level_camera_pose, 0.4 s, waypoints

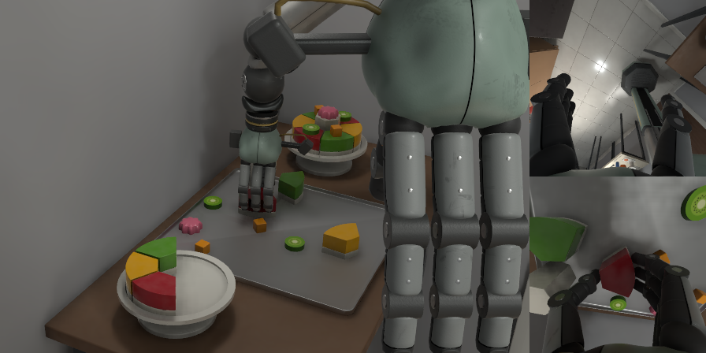R 19 703 1224, 1 100 -1, -13 -1 -99, 45, tips 0 -32 145, 23 28 146, 0 30 147, -23 28 146. L 92 225 347, 0 100 0, -6 0 100, 126, tips 0 76 145, 23 -74 147, 0 -74 147, -23 -74 147. Base. Camera 741, 2 47 88, 100 -4 0
R505676556501600499487499401045t500500500i500500500m500500500r500500500 L523556337500600500494500600126t500500500i500500500m500500500r500500500 B500500500

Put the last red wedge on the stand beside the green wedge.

R505675556501600499487500401029t500504499m500498500r500499500
